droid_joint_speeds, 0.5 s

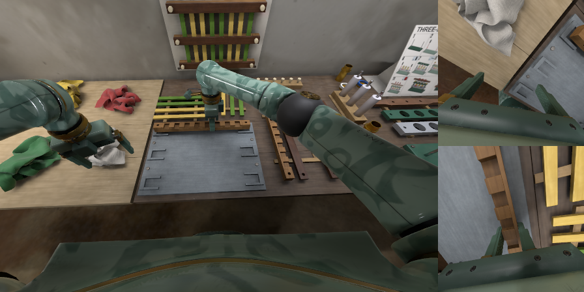R joints 82 -6 -81 43 110 -108 -8, 560 12 47, -11 1 -99, 99 1 -11, 30. L joints 66 74 -62 129 118 -113 113, 376 324 128, 0 0 -100, 39 -92 0, 110. Torso joints 297. Base. Camera 152 -2 519, 54 -2 -84, -3 -100 0

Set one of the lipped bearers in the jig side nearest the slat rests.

[-0.03, -0.06, 0.01, -0.17, -0.02, 0.02, -0.11, 0.82, 0.00, 0.00, 0.00, 0.00, 0.00, 0.00, 0.00, 0.00, 0.000, 0.000, 0.000, 0.000]
